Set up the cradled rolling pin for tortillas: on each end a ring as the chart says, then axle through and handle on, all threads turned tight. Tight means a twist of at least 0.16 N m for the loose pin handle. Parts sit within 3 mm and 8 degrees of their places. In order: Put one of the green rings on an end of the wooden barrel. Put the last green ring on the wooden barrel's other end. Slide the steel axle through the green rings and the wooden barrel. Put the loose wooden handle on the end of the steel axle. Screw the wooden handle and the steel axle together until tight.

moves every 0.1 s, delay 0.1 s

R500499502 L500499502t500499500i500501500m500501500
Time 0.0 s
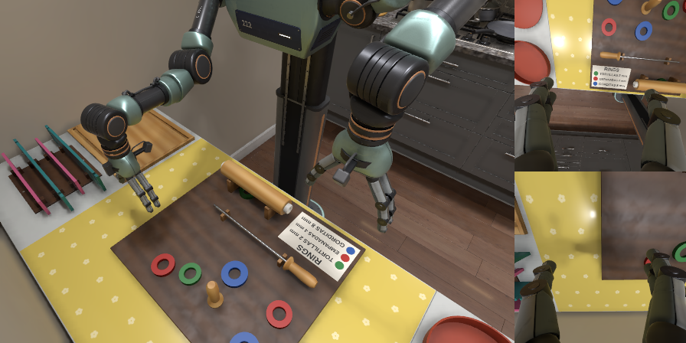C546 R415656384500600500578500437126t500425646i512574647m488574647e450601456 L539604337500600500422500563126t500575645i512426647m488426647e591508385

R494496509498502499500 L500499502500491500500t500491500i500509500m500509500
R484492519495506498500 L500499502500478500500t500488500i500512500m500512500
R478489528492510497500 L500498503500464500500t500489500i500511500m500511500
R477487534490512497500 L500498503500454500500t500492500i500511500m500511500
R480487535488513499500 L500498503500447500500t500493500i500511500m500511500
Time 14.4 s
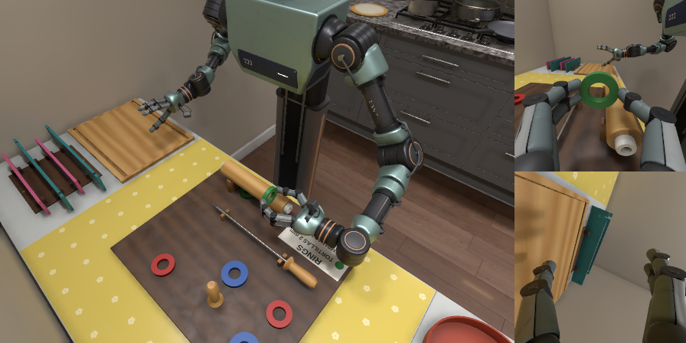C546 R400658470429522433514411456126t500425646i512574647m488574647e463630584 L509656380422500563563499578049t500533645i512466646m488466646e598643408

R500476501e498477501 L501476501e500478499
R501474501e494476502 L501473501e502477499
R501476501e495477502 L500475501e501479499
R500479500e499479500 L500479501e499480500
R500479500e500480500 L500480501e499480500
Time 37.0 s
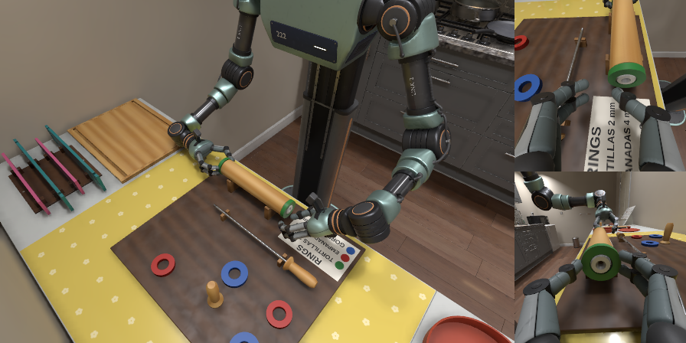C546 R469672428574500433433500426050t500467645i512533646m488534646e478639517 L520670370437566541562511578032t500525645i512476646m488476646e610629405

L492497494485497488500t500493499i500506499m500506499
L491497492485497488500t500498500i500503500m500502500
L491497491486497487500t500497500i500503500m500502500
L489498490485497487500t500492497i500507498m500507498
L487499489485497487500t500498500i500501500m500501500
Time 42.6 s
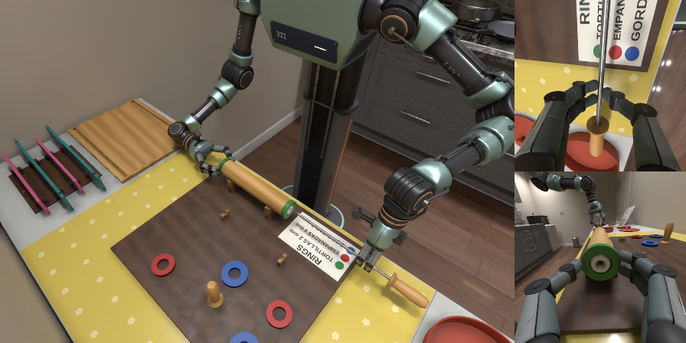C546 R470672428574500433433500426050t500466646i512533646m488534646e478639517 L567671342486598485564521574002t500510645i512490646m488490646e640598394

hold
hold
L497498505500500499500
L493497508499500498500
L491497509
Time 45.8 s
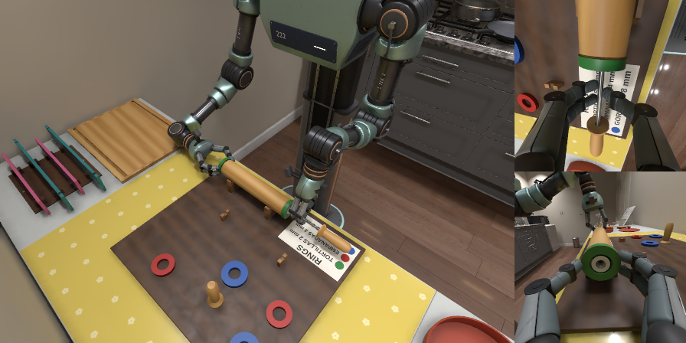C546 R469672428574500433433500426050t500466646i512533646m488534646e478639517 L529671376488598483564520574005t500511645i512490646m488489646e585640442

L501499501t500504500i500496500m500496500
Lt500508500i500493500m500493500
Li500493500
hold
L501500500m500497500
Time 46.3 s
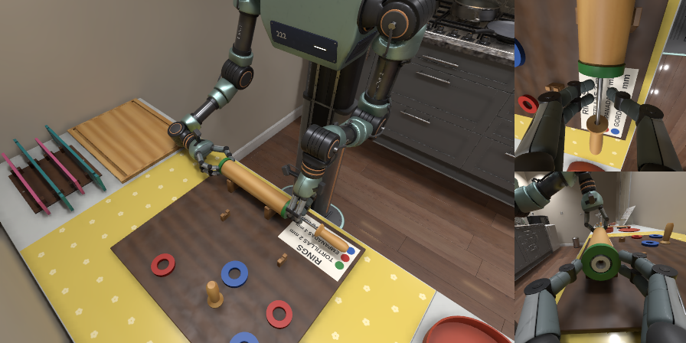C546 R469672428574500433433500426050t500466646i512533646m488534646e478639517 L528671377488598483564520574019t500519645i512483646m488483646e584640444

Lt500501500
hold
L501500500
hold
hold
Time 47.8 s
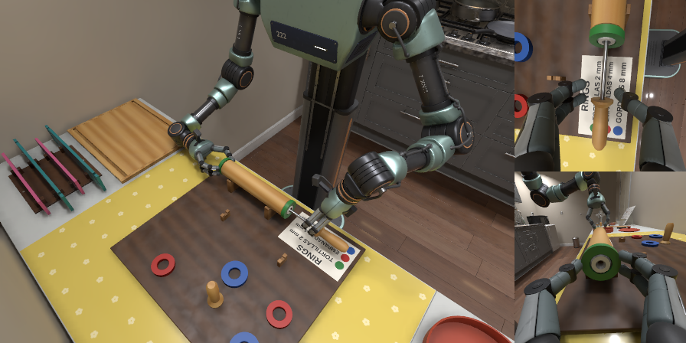C546 R469672428574500433433500426050t500466646i512533646m488534646e478639517 L538665367464592518564510576039t500529645i512472646m488472646e623621403

L517502487514502511500
L517504487514502511500
L517505487514501511500
L517506488514501511500t500498500i500502500m500502500
L513510492511501508500t500489500i500511500m500510500
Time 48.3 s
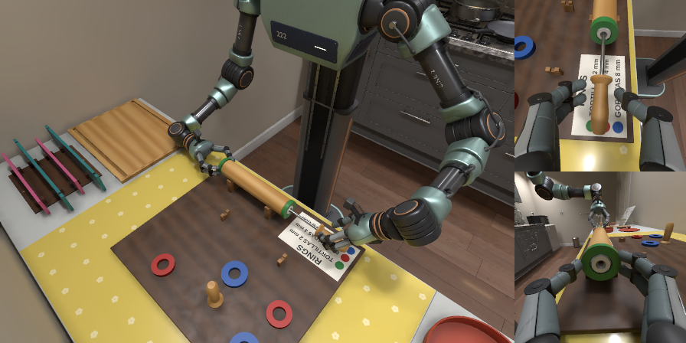C546 R470672428574500433433500426050t500466646i512533646m488534646e478639517 L547666359448574542565503576039t500529645i512472646m488472646e628612395

L507515496506501505500t500497500i500502500m500501500
L502511499t500499500i500501500m500500501
L500504501t500496500i500505500m500504500
Lt500495500i500505500m500505500
L501499502t500495500i500505500m500505500
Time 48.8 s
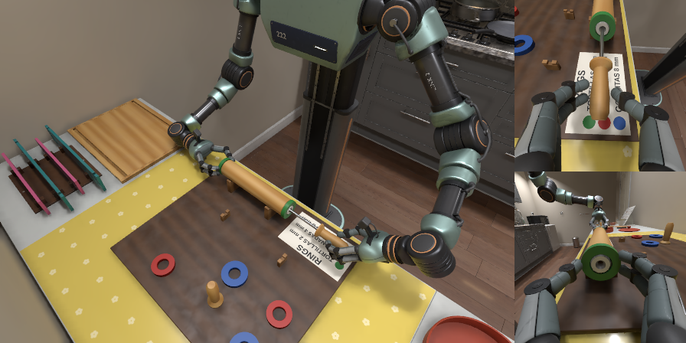C546 R469672428574500433433500426050t500466646i512533646m488534646e478639517 L550672356442564551566501575030t500523646i512477647m488476647e622616394

L500499502t500499500i500501500m500501500
L492499508t500493497i500505498m500505498
L483498517t500488495i500509497m500509497
L476497523t500485494i500511496m500511496
L474497525t500487495
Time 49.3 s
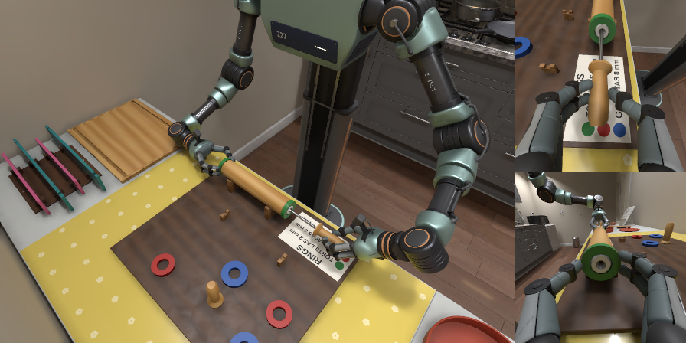C546 R470672428574500433433500426050t500466646i512533646m488534646e478639517 L548672358443564550566501575021t500519645i512482646m488480646e622617396

L474498525t500487495i500511497m500511497
L475498524
L481498518
L487498513
L494498507
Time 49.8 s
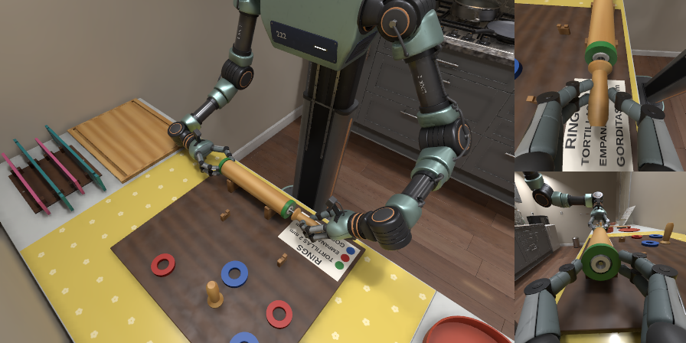C546 R469672428574500433433500426050t500466646i512533646m488534646e478639517 L534671371443565550566500575019t500518645i512482646m488481646e618624403

hold
hold
L498499503
L496499505
L496498505
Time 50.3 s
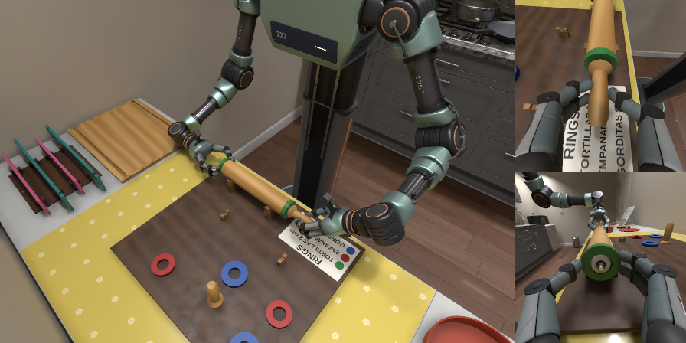C546 R470672428574500433433500426050t500466646i512533646m488534646e478639517 L532671373442564550566500575019t500518645i512482646m488481646e617625404

hold
hold
hold
Rt500509499i500493499m500493499 Lt500493498i500505498m500505498
Rt500500501i500499500m500499500 Lt500501500i500501500m500501500
Rt500499500i500502500m500502500 Lt500502500i500499500m500499500
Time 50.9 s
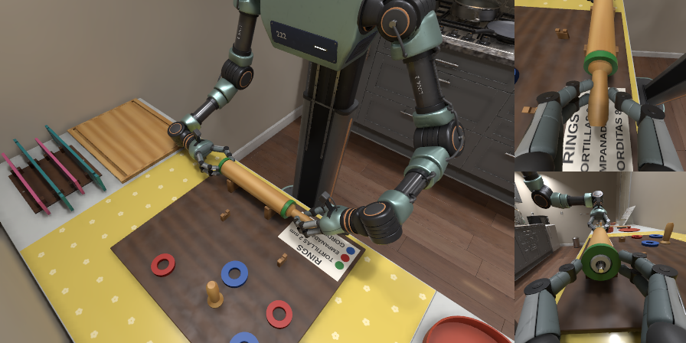C546 R469672428574500433433500426051t500466646i512533646m488534646e478639517 L531671374442564550566500575020t500519645i512482646m488480646e616625404

Rt500498500i500503500m500503500 Lt500502500i500497500m500497500
Rt500497499i500504500m500504500 Lt500503500i500496500m500496500
Rt500493499i500506500m500507500 L501500501t500506500i500492500m500493500
Rm500504500 Lt500506500m500495500
Rt500496500 Lm500497500
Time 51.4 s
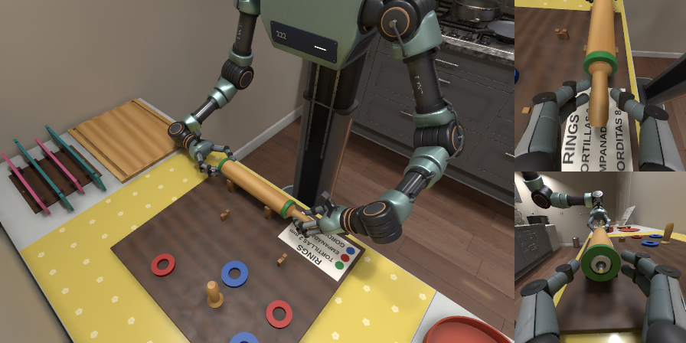C546 R470672428574500433433500426060t500461646i512537646m488538646e478639517 L531671374442564550566501575029t500523645i512478646m488476647e616625404

Rt500499500 Lt500502500
hold
R496499505 L500495501t500501500
R488499512 L500488501
R480497510503501502500 L498483504501501500500
R475492499508502507500 L494480508501501501500
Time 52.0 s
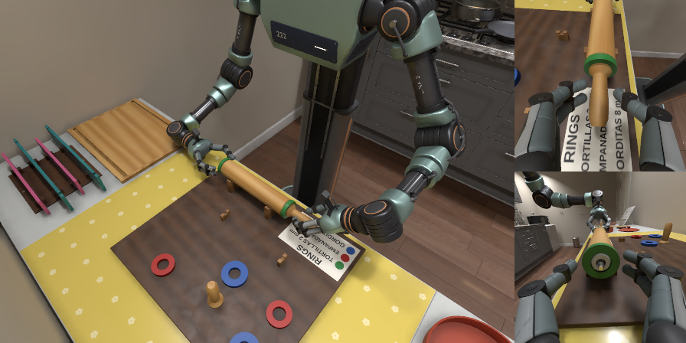C546 R467672430574500433433500426066t500457645i512541646m488541646e476638519 L531669374442564550566501575037t500528645i512474646m488473647e617625404

R473488488511503510500 L488481512502502502500
R474487483513503511500 L484487516503503503500
R476488482514503512500t500508500i500495500m500495500 L481491519503504504500t500502500i500498500m500498500
R478489483514504512500t500510500 L480492520503504504500
R480490485513504512500t500505500i500495500m500495500 L480492521504504504500i500498500
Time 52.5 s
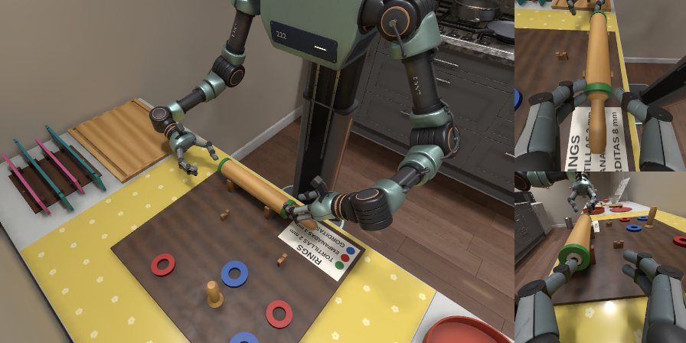C546 R453668424569527433429502429064t500459645i512540646m488540646e469636518 L524661381442560556570500572038t500528645i512473646m488473647e613627405

R482491488513504512500t500505500i500495500m500495500 L480492521504504504500
R484491489514504513500i500495500m500495500 L480492522503504504500
R485493489514503512500t500502500i500499500m500499500 L481493521503504503500
R486494489513503512500t500507498i500495499m500495499 L481494521504504503500
R488494490513504512500t500503500i500498500m500498500 L481495521504504504500
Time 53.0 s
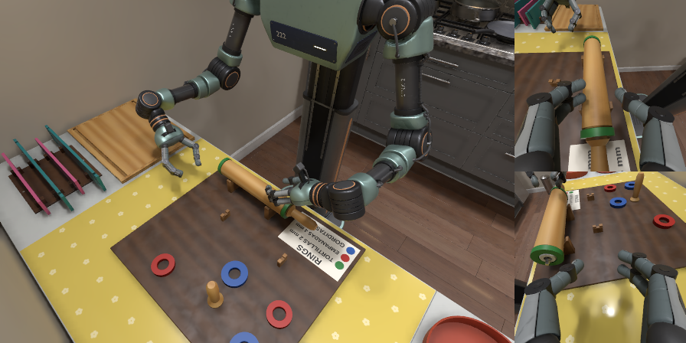C546 R444665417556555438424503435049t500467645i512533646m488533646e466635510 L514657391443553563574501567041t500530645i512471646m488471647e601634412

R488494492514504513500t500508498i500493499m500493499 L481496523504504504500
R489495492513503512500t500497501i500500501m500500501 L483496523504504503500
R489495492513504512500 L483496523505504503500
R489496492513504512500 L483498522505504503500
R488496491514504513500i500501500m500501500 L482498524505504503500
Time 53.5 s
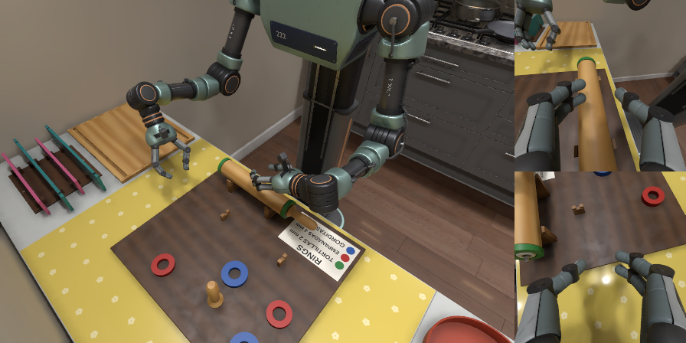C546 R435663411534582453419500441043t500470645i512530647m488530647e467633497 L502655404445543572580501561041t500530645i512471646m488471647e588638420

R487496491514503513500 L483499524504504503500
R487495490514503512500 L484499524504504503500
R485495489514504512500 L484499524505504503500
R482495487513504513500 L484499523505503503500
R477494483513504513500 L485499522504503503500
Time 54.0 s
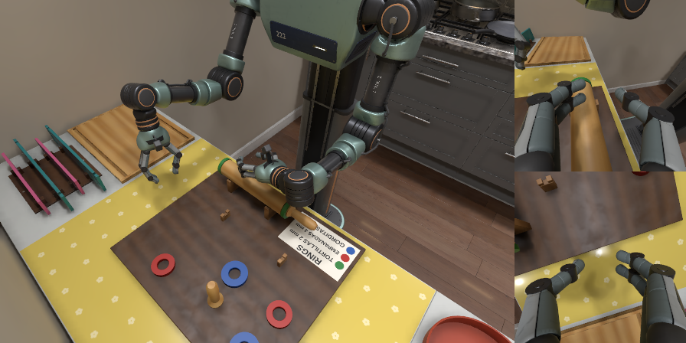C546 R427661406511596475416496446045t500468645i512531647m488531647e471627479 L492654417449533579584500554041t500530645i512471646m488471647e575640430

R475493482512503512500 L488500518503503502500
R475493482510503510500 L492500513503502501500
R482494487507502507500 L495499508502501501500
R492496495
hold
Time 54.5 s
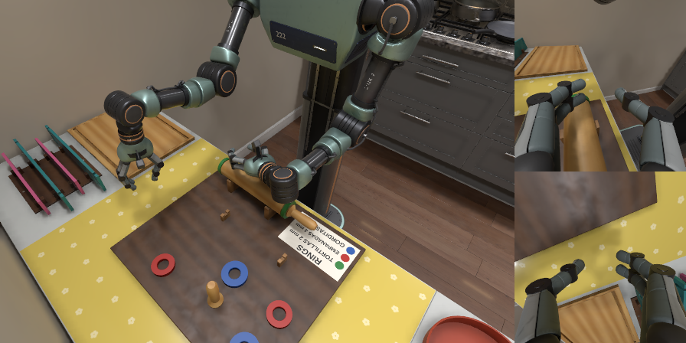C546 R415658397492600495414490450045t500468645i512531647m488531647e466614464 L486655425451526583586500551041t500530645i512471646m488471647e568639436

hold
hold
hold
B500501501
B503508509
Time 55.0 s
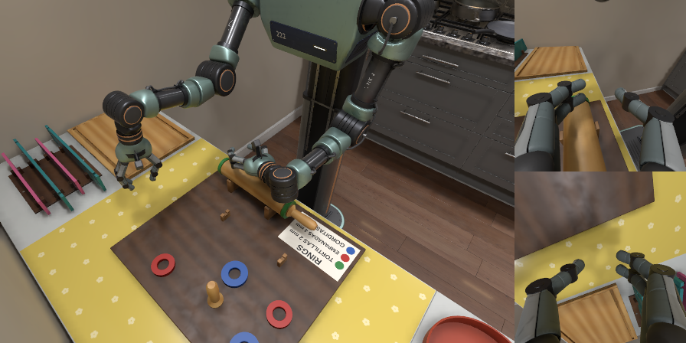C546 R414658397491599495414489450045t500468645i512531647m488531647e466614463 L486654425451526583586500551041t500530645i512471646m488471647e568639436

B508520523
B514534538
B518545550
B520552558
B520554561
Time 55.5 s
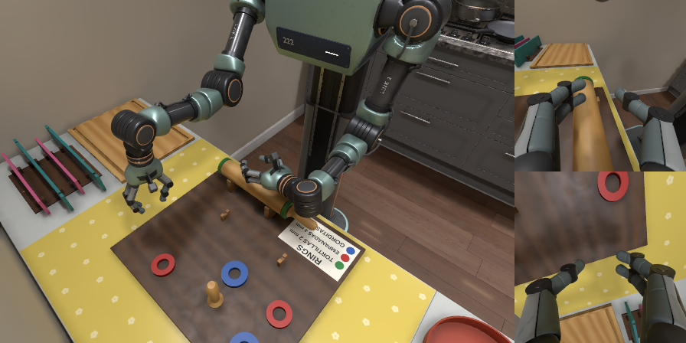C546 R431658371492599493420490441045t500468645i512531647m488531647e476614442 L499654407443526578580500560041t500530645i512471646m488471647e581639425

B519552560
B516544551
B512534539
B508521524
hold
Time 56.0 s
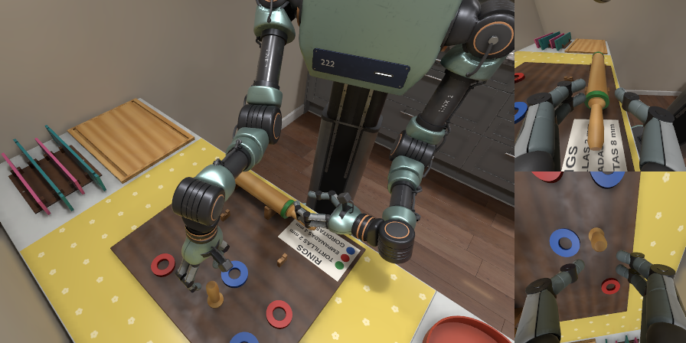C546 R473658325492599493434489426045t500468645i512531647m488531647e501614405 L533654374428525565567500574041t500530645i512471646m488471647e607639410

hold
hold
hold
hold
hold
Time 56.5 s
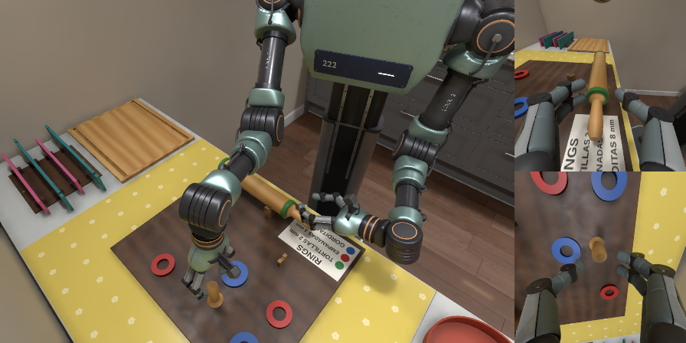C546 R474658324493599492435489425045t500468645i512531647m488531647e503614403 L533654373427526563566500575041t500530645i512471646m488471647e608639409

hold
hold
hold
hold
R497503503503500497500
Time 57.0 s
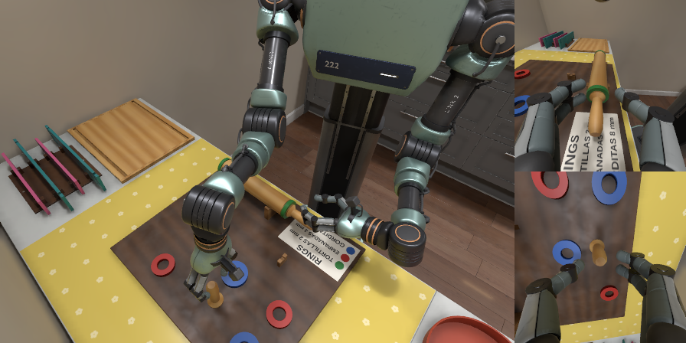C546 R475658323493599492435489425045t500468645i512531647m488531647e503614402 L534654372427526563566500575041t500530645i512471646m488471647e609639408

R495508504505501495500
R495513503505501495500
R496519503504500496500t500504500i500496500m500496500
R498520502t500512500i500488500m500488500
R500519502t500512500i500488500m500488500
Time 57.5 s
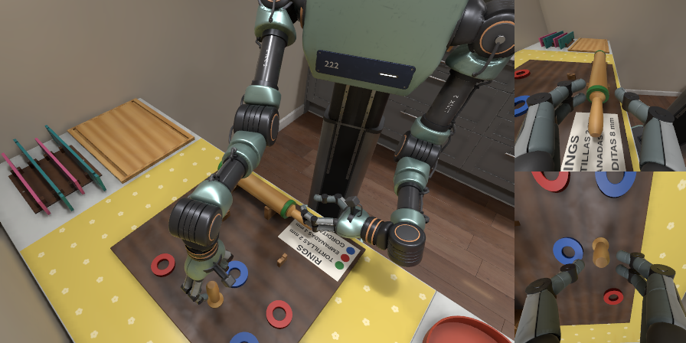C546 R473664324500600500434500425044t500469645i512530647m488530647e498610400 L534654372427526563566500575041t500530645i512471646m488471647e609639408

R501518501t500511500i500488500m500488500
R501516501t500505499i500496499m500496499
R501509501t500512496i500491497m500492497
Rt500519491i500486494m500487494
Rt500520491i500485494m500486495
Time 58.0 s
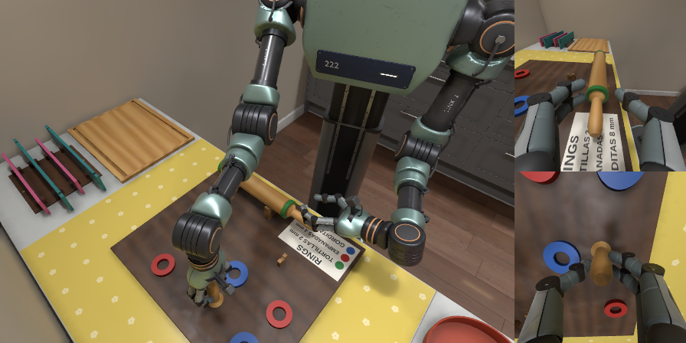C546 R473673324500600500434500425020t500481645i512519646m488518646e497610400 L534654372427526563566500575041t500530645i512471646m488471647e609639408

R500500501t500515494i500488496m500490497
Rt500513495
Rt500514494i500487496m500490497
R500498502t500518493i500485495m500487496 L500500500
R498491508498499499500t500520491i500483494m500486495 L500506499503500504500
R494484516495498498500t500517493i500485495m500488496 L501512499506500507500
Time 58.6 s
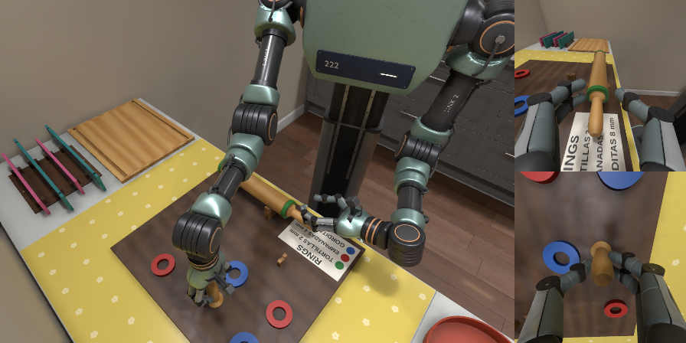C546 R473673325500600499434500425018t500482645i512519646m488517646e497610401 L534655372427525564566500575041t500530645i512471646m488471647e609639408

R490487527492497496500t500514495i500487496m500490497 L500516501508500508500
R488494535490495494500t500516493i500485495m500488496 L498519503508500509500
R484498542488494494500t500519492i500483494m500486495 L497523503507500509500t500499500i500501500m500501500
R481498547487493493500t500520491 L496527503506500507500t500495499i500504499m500504499
R481498550486492492500 L497526502505500503500t500496500i500505500m500505500
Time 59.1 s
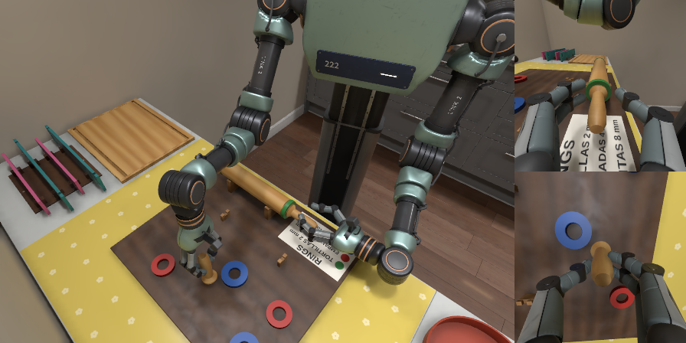C546 R467669339508598484439492421018t500482645i512518646m488516646e493626420 L533664372425505566566500575041t500530645i512471646m488471647e610639403

R480498552484491492500 L499519501506500498500t500499500i500501500m500501500
R481498551484492492500 L501510501507500493500t500495499i500504499m500504499
R482498551485492492500 L501504501509500490500t500499500i500501500m500501500
R483498550485492491500 L501500501511500489500t500496499i500503499m500504499
R483498549485492491500 L501499501512500489500t500501501i500500501m500500501
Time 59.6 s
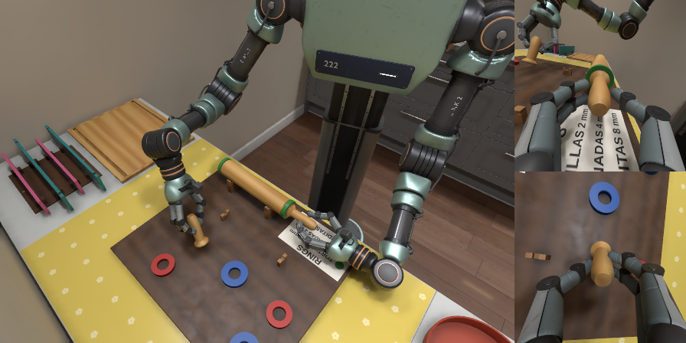C546 R456668366526588460450477417018t500483645i512518646m488516646e471629462 L532673373425500566566486574031t500524644i512476646m488476646e608637398

R483498546485492492500 L501499500512500489500t500495500i500503500m500503500
R485499545486493492500 L501499500512500490500t500501501i500499501m500500501
R487499544486493492500 L501499500511500490500m500499500
R488499543486493492500t500517492i500485494m500488495 L502499500511500490500i500499500
R488499542486494492500t500519492i500483494m500486495 L502499500511500490500m500499500
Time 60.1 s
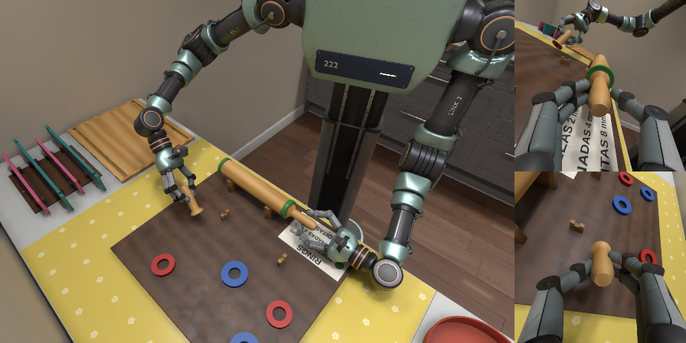C546 R447668393547568443458461418018t500483645i512518646m488516646e452603493 L532673373425500566559455567030t500524645i512477646m488477646e608637398

R490500544485494492500t500516494i500486495m500489496 L501499501511500490500
R492500545484493492500t500514495i500487496m500491497 L501499501512500489500
R495500545483493491500t500516493i500486495m500489496 L501499501513499489500
R499502543484494491500t500518492i500484494m500487495 L501499500512499489500
R506504541484494491500t500520491i500483494m500486495 L501499500512500489500
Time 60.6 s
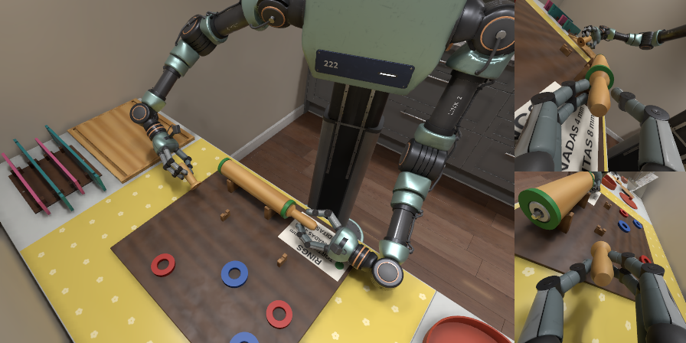C546 R441669417563541434459445427018t500482645i512518646m488516646e452596499 L532672373425500566547430554030t500524645i512477646m488476646e608637398

R513506540484494490500 L501499500512500489500
R520508536485496490500 L501499500510500491500
R526510535485496489500 L501499500509500493500t500499500i500501500m500501500
R525509529487496490500 L502499501506500495500t500495500i500509500m500505500
R520507521490497492500 L502499501504500496500
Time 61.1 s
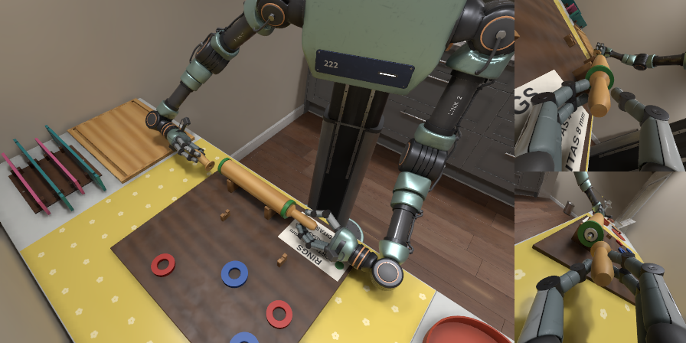C546 R448672436572512432454435440018t500482645i512518646m488516646e461611496 L532672372425500566534414539030t500524645i512477646m488477646e608637398

R513504513494498495500 Lt500495500i500504500m500505500
Rt500519492m500487495 L501499500t500498500i500498500m500505500
Rt500513495i500488496m500491497 Li500501500m500501500
Lt500491497i500509498m500506498
Lt500486494i500512496m500510496
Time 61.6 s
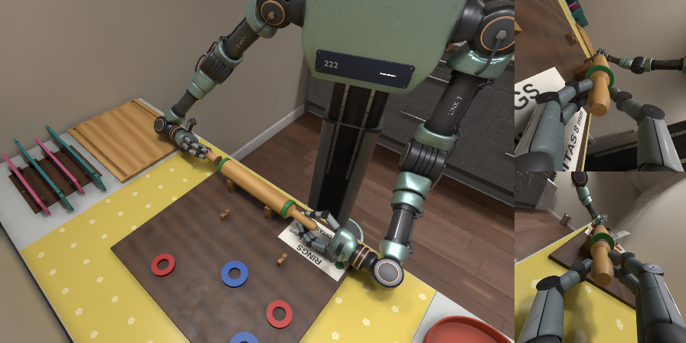C546 R454674442574499433450433445018t500482645i512518646m488516646e464617491 L532672372425500566531412536022t500520646i512481647m488481647e608637398

hold
Lt500486494i500511496m500511496
R502498500 L502499500
hold
R502499500
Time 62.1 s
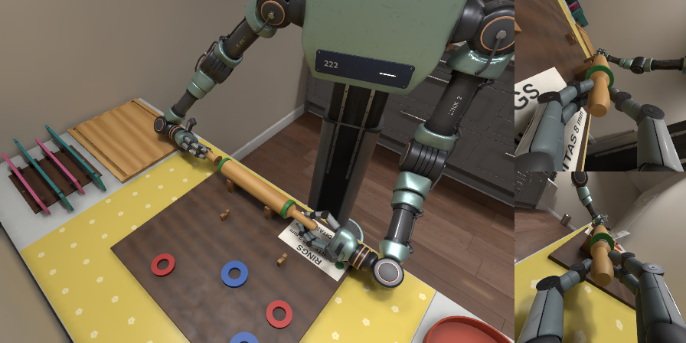C546 R454674442575499433450433445018t500482645i512518646m488516646e464617491 L532672372425500566531412536018t500518645i512483646m488482646e608637398

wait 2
R506498496
R509497491499500500500
R510497491
R508497493
R507498495
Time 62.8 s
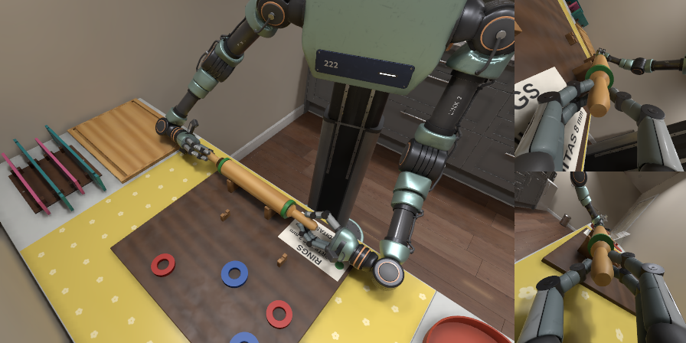C546 R456673439575498433450433445018t500482645i512518646m488516646e466617494 L532672372425500566531412536018t500518645i512483646m488482646e608637398

R507499496502500498500 L502499501498500502500
R505499498515501486500 L502499501483500515500
R503498500528501474500 L502499501467501530500
R502498501534500469500t500516494i500486495m500490497 L501500502460501537500t500485494i500513496m500512496
R502499501535500468500t500518493i500484494m500488496 L500500501459500537500t500483493i500514495m500514495
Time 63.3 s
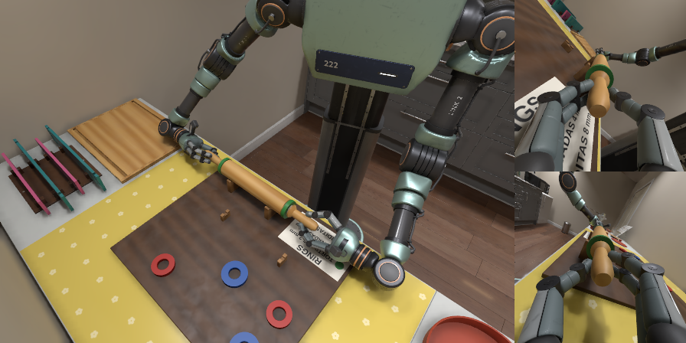C546 R459673437574498433438458434018t500482645i512518646m488516646e467616496 L533672372425500566548432556018t500518645i512483646m488482646e608638398

R502499501535500468500t500513495i500487496m500491497 L501500501460500537500t500485494i500513496m500512496
R503498500536500467500 L501500501459500538500t500486495i500511496m500511496
R502498500535500468500 L501500501459500537500t500487495
R502498500535500468500t500514494i500486495 L500500501459500537500t500486495
R502498500536500467500i500487495 L500500501458501538500t500487495
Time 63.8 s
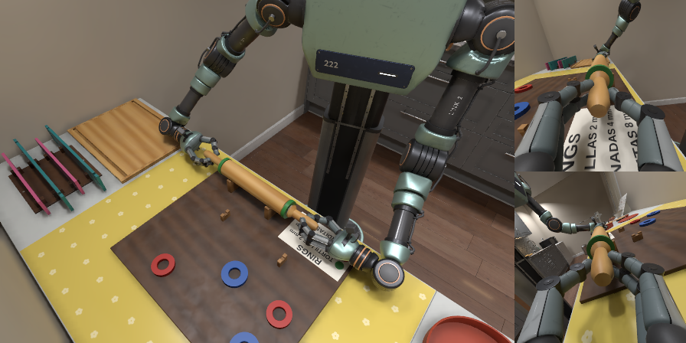C546 R459673438573500432439544434018t500482645i512519647m488517646e467615498 L533673372425500566563529572018t500518645i512483646m488482646e608637398

R502498500533500470500 L500499501461501535500t500486494
R502498500521500482500t500517493i500485494m500489496 L500499501476500521500t500483493i500513495m500513495
R502499501508500493500t500519492i500484494m500487496 Lt500481492i500515494m500514495
Rt500520491i500483493m500487495 Lm500515494
R502499500 Lt500483493i500513495m500513495
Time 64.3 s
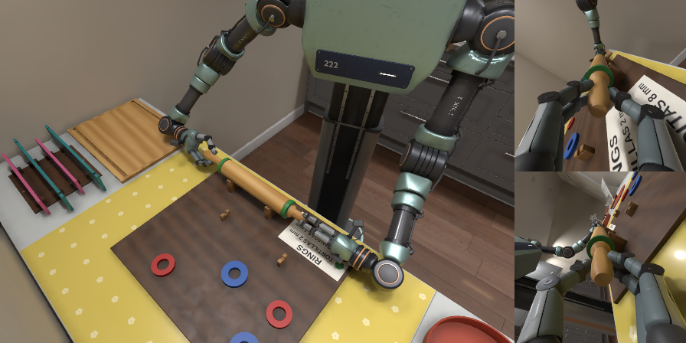C546 R459673438574501432468588466018t500482645i512518646m488516646e466614499 L533673372425500566536584540018t500518645i512484646m488483646e608637397

Rt500515494i500487495m500490496 Lt500487495i500510497m500510497
Rt500505498i500496499m500497499 Lt500495498i500504499m500503499
Rt500499500i500501500m500501500 Lt500501500i500499500m500499500
Rt500498500i500502500m500502500 Lt500502500i500498500m500498500
Rt500497500i500503500m500503500 Lt500503500i500497500m500497500
Lt500502500
Rt500498500i500502500m500502500 L501499500500500501500
Rt500499500i500501500 Li500498500
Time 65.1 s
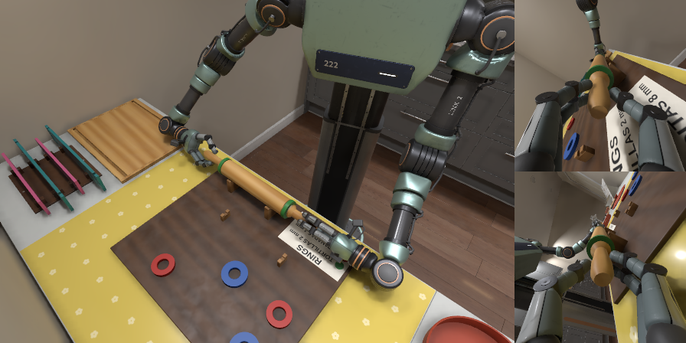C546 R459673438574501432468588466025t500479645i512522646m488519646e466614499 L532673373425500566536584540025t500522645i512481646m488479646e608637398

R501499501497500502500t500499500m500502500 L502499500503500497500t500501500i500498500m500499500
R501499500485499514500t500499500m500502500 L502499500517500484500i500498500
R501499500472498526500 L502499500532500471500
R501499500465499531500 L502499500539500464500
R501499500465500531500 L502499500540500463500
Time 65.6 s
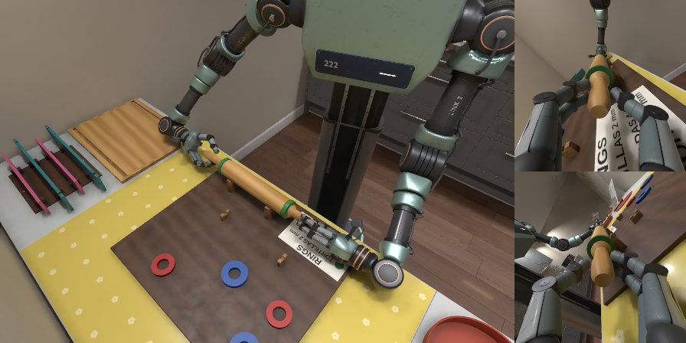C546 R459673438575501433452570447028t500477645i512523647m488522646e466614498 L533673372425500566552561559027t500523645i512478646m488478646e608637397

R502499500465500532500 L502498501541500463500
R502499500464500533500t500499500 L502498501541500464500
R502500500464500533500 L502499500541500464500
R501500500465500532500t500503500i500496500m500497500 L502499499541500463500t500497500i500504500m500503500
R501499500465500532500i500495500m500496500 L501498500540500463500t500496500i500505500m500504500
